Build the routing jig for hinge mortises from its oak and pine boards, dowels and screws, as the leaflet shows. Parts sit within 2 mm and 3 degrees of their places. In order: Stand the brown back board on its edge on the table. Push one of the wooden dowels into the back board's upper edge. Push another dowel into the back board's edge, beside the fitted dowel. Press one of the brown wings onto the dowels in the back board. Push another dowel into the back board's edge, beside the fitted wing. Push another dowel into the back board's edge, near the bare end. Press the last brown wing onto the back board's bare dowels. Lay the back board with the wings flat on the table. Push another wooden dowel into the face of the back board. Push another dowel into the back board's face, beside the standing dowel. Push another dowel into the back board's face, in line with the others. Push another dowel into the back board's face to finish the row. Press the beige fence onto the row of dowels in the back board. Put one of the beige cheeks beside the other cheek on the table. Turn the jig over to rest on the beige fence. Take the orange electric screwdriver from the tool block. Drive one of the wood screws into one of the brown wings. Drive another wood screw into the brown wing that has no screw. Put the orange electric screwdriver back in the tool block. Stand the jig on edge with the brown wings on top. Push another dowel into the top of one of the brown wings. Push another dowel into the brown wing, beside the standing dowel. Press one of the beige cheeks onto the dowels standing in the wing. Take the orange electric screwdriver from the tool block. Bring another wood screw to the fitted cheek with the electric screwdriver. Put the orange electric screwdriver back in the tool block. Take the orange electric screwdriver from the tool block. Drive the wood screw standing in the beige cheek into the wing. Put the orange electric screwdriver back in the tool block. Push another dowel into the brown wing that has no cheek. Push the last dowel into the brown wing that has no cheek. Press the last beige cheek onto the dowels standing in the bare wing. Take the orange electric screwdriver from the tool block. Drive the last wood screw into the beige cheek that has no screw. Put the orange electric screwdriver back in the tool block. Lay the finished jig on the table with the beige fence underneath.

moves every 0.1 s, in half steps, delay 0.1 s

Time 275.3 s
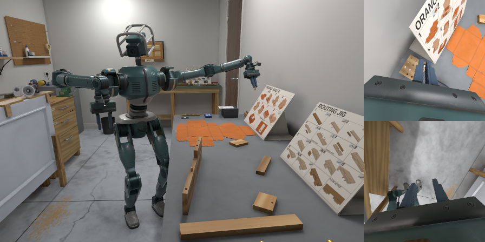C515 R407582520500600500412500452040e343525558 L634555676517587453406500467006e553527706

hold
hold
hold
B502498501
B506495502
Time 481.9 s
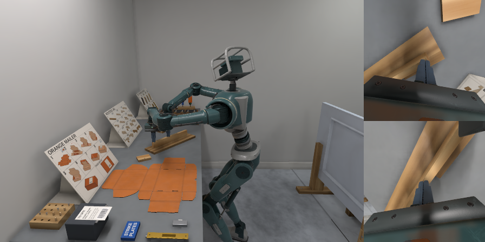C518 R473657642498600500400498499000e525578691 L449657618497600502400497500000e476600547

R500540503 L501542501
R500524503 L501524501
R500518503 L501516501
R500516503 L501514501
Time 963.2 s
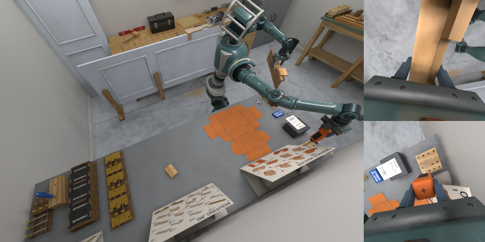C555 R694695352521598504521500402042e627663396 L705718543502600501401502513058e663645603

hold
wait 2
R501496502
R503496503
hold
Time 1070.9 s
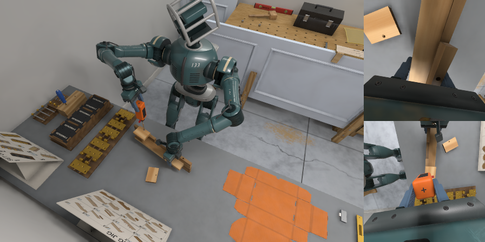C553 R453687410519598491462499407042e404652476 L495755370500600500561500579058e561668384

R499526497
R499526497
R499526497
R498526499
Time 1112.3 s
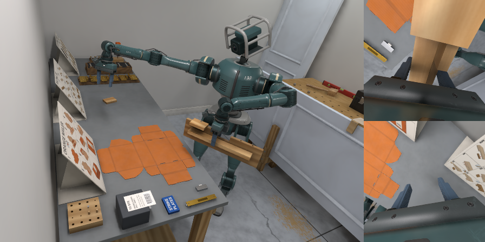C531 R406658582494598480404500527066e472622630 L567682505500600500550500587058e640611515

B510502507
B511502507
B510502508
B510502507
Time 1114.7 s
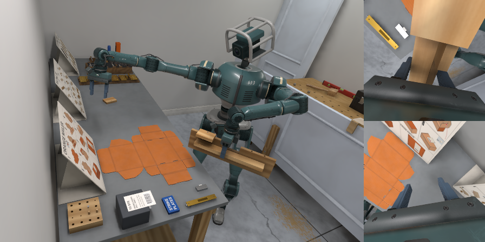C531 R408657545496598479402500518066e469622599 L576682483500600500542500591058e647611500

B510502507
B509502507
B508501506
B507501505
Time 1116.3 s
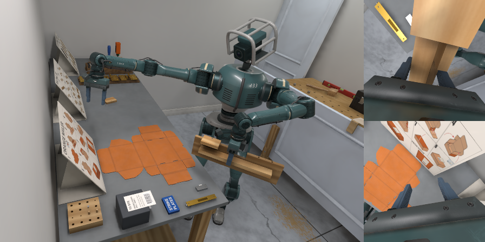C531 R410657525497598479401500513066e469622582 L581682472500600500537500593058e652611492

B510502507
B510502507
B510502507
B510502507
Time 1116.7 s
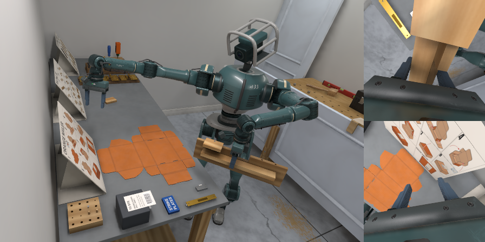C531 R412657517498598479401500511066e469622575 L583682467500600500535500594058e654611489

B510501507
B508501506
B507501505
B506501504
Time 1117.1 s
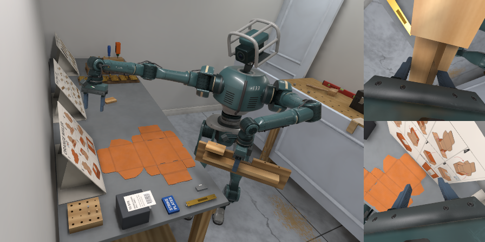C531 R413657509498598479400500509066e469622568 L586682462500600500533500594058e656611486

B505501503
B503501502
hold
B500500501
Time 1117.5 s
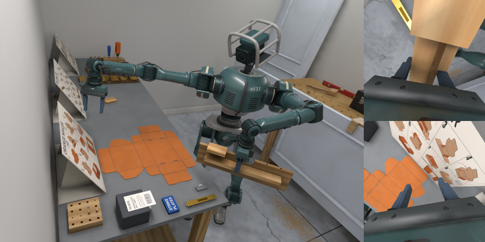C531 R414657505498598479400500508066e470622565 L587682460500600500533500595058e657611484

B502500502
B504501503
B505501503
B506501504
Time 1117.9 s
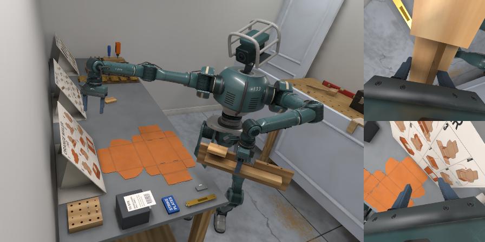C531 R414657504498598479400500508066e470622564 L587682459500600500532500595058e657611484

B508501506
B509502507
B510502507
B510502507
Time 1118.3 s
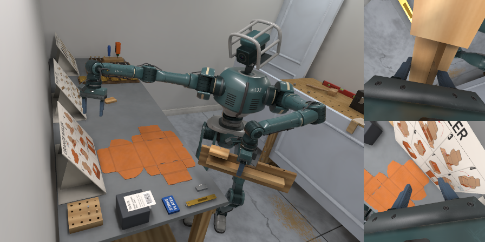C531 R416657498499598479400500506066e470622558 L589682456500600500531500595058e659611481

B510502507
B510502507
B510502507
B510502507
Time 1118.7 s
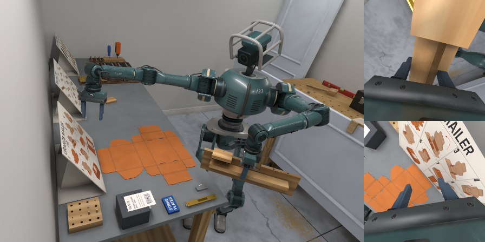C531 R418657489499598479400500504066e471622551 L592682451500600500529500596058e661611478

B509502507
B509501506
B507501505
B506501504
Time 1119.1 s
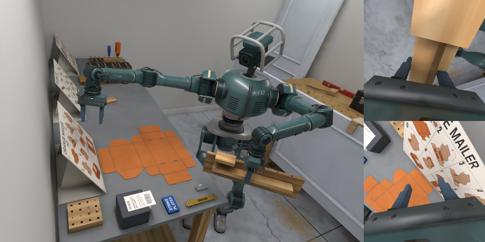C531 R420657481499598479400500502066e472622544 L595682447500600500527500596058e663611475

B505501504
hold
B502500501
hold
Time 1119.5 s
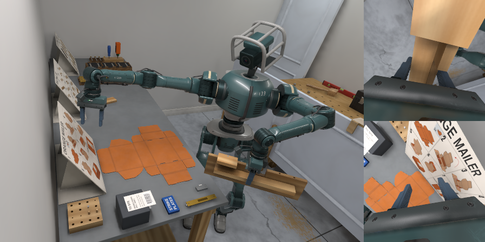C531 R421657477500598479400500501066e472622541 L596682445500600500526500597058e664611474

B501501501
B502501502
B505501504
B506501504
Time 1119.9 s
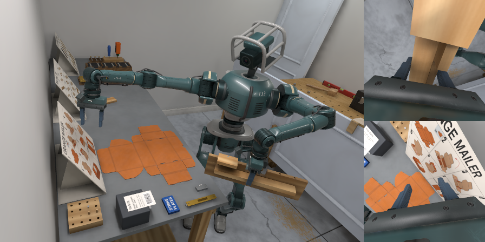C531 R421657476500598479400500501066e472622540 L597682444500600500525500597058e665611473

B507501505
B508501506
B509502507
B510502507
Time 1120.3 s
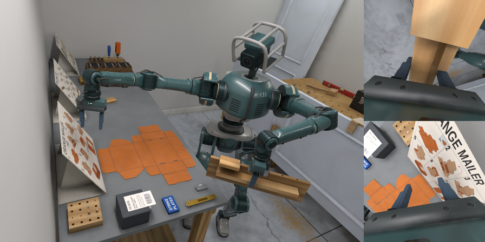C531 R422657471500598479400500499066e473622535 L599682441500600500524500597058e666611471

B511502507
B511502507
B510502507
B510502507
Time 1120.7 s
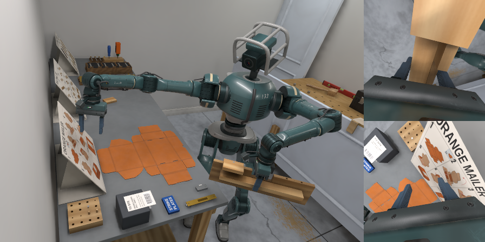C531 R425657463500598479400500497066e474622528 L601682437500600500522500598058e669611468

B509502507
B509502507
B508501506
B507501505
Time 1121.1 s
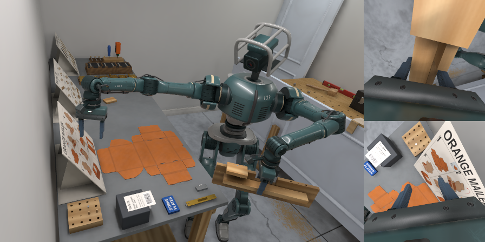C531 R428657455501598479400500495066e475622521 L605682432500600500520500598058e671611465

B506501504
B504501503
B503500502
hold
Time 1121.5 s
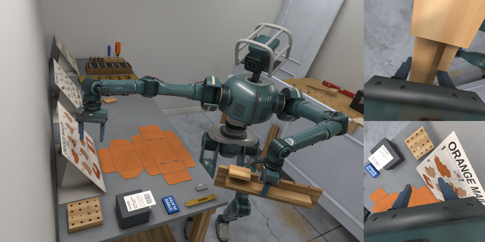C531 R429657450501598479400500494066e476622517 L607682430500600500519500598058e673611464

B501500501
B502501501
B503501502
B505501504
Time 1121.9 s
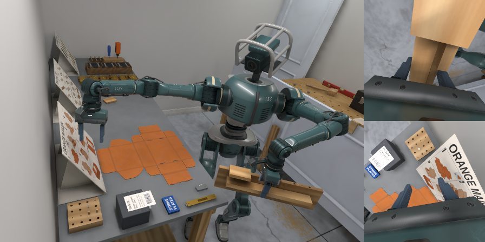C531 R430657449501598479400500493066e476622516 L607682429500600500518500598058e673611463

B506501505
B508501505
B509502506
B509502507
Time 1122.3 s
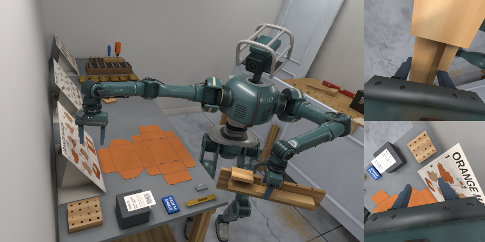C531 R431657444502598479400500492066e477622512 L609682427500600500517500599058e674611461

B510502507
B510502507
B510502507
B510502508
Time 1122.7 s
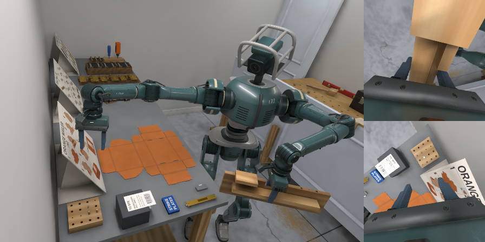C531 R434657436502598479400500490066e479622505 L613682423500600500515500599058e677611459

B510502507
B510502507
B509501506
B508501506
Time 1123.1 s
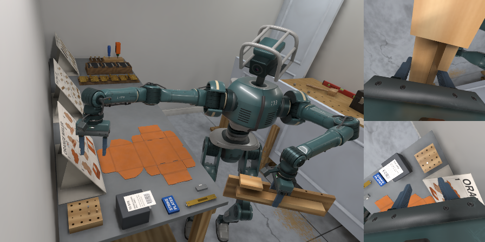C531 R438657428502598479401500488066e480622498 L616682419500600500513500599058e680611456

B506501504
B504501503
B503501502
hold
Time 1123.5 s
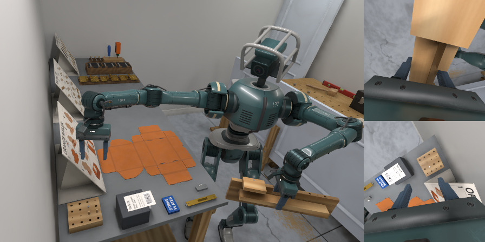C531 R440657424503598479401500487066e481622494 L618682416500600500512500599058e681611454

B502500501
B504500503
B509501506
B512503509
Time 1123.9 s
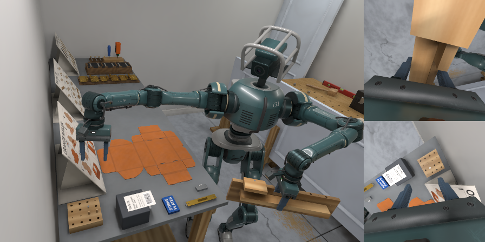C531 R440657422503598479401500486066e482622492 L619682415500600500511500599058e682611454

B514503510
B513503510
B511502508
B506501504
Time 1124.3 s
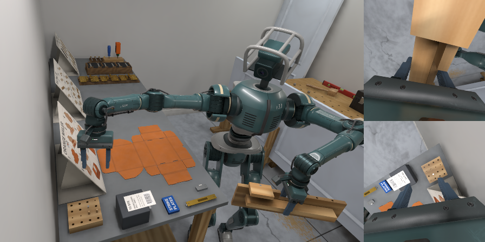C531 R445657411503598479401500484066e485622483 L624682410500600500508500600058e686611450

hold
hold
hold
hold
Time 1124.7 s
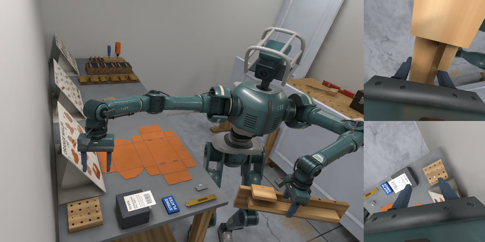C531 R446657409504598479401500483066e485622481 L625682409500600500508500600058e687611449

hold
hold
hold
L500500500
R500508500500500500460
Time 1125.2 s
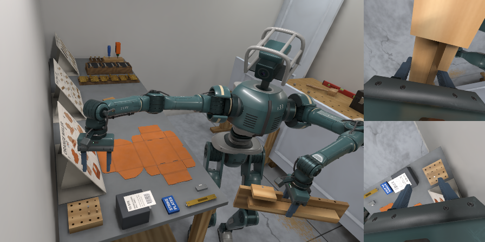C531 R446657409504598479401500483066e485622481 L625682409500600500508500600058e687611449

R499530502500504500460
R497556503502506499460
R495580503502508499466
R495592503502510499500
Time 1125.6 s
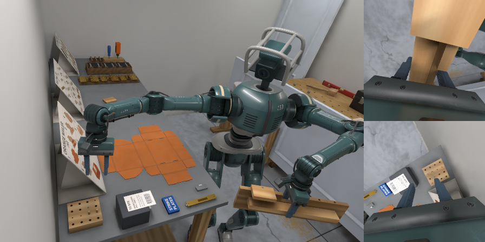C531 R446663409503598480401500485045e484624482 L625683409500600500508500600058e687612449

R495596503502512499500
R495598503502512499500
R495600503501510502500
R495594503501510502500
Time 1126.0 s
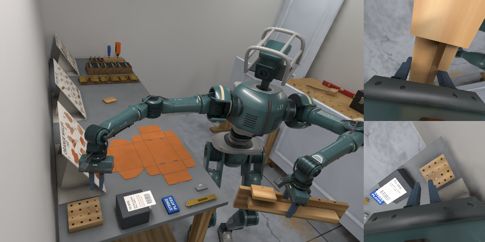C531 R445681410502598481400500492020e484630484 L625683409500600500508500600058e687612449

R497586505502510499500
R499574502502508499500
R498560501
R498540501500502500500
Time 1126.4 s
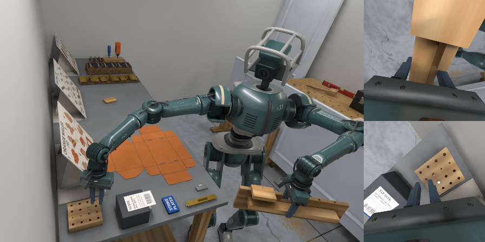C531 R444703410500599483400500500020e484635482 L625683409500600500508500600058e687612449

R499518502
hold
hold
R500500500
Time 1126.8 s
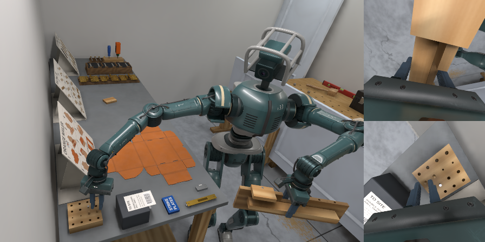C531 R444708410500599483400500501020e485637480 L625683409500600500508500600058e687612449

hold
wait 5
R499514504
R498528507
R497534505
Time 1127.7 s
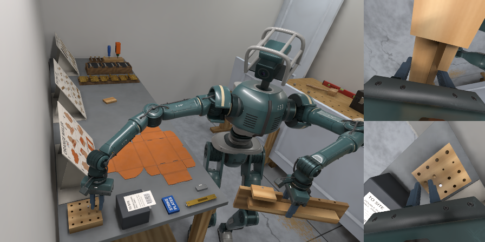C531 R444710411500599483400500501020e485637480 L625683409500600500508500600058e687612449

R499530502498500501500
R500518500
hold
hold
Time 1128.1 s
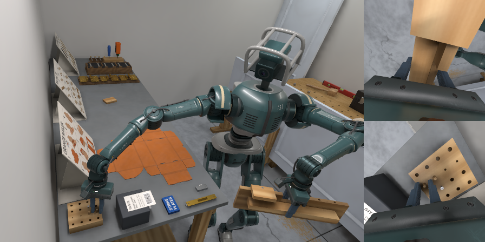C531 R444715411500598482400500501020e486640479 L625683409500600500508500600058e687612449

R500500500500500500480
hold
hold
hold
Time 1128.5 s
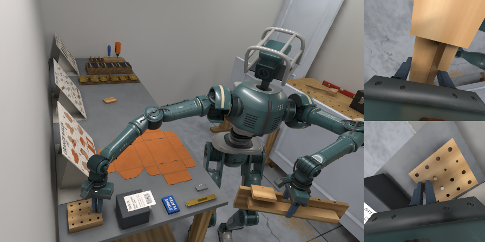C531 R444715411500598482400500501008e486640479 L625683409500600500508500600058e687612449

hold
hold
hold
hold
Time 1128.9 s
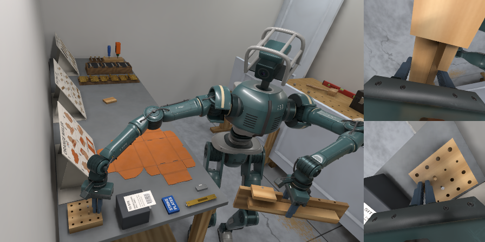C531 R444715411500598482400500501006e486640479 L625683409500600500508500600058e687612449

R501500502
hold
hold
hold
hold
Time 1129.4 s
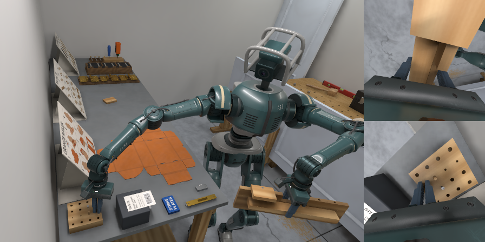C531 R444715411500598482400500501006e486640480 L625683409500600500508500600058e687612449

R501474502
R501446502
R501420502
R500406500
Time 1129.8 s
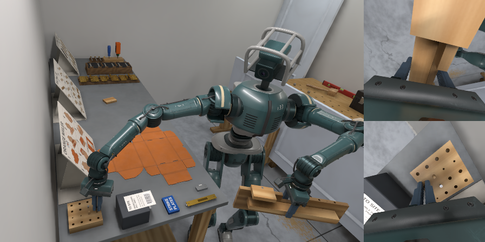C531 R444710411499598482400500501006e485637482 L625683409500600500508500600058e687612449

R500398500
R500396500
R500394500
R498396501
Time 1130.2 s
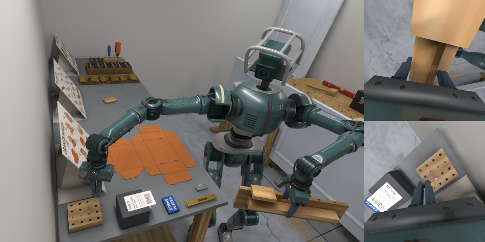C531 R444689411500598482400500501006e483632485 L625683409500600500508500600058e687612449

R498404501e505470488
R500416500e507470488
R502432499
R501448502
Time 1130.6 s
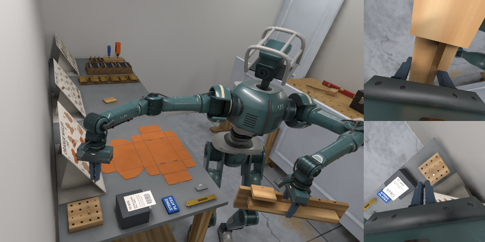C531 R444669411500598482400500501006e484626484 L625683409500600500508500600058e687611449

R501472502
hold
R500500500
R500500500500502500500
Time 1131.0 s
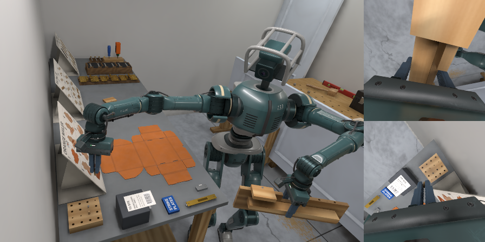C531 R444662412500598482400500501006e484624483 L625683409500600500508500600058e687611449

hold
R500500500500500500500
hold
hold
hold
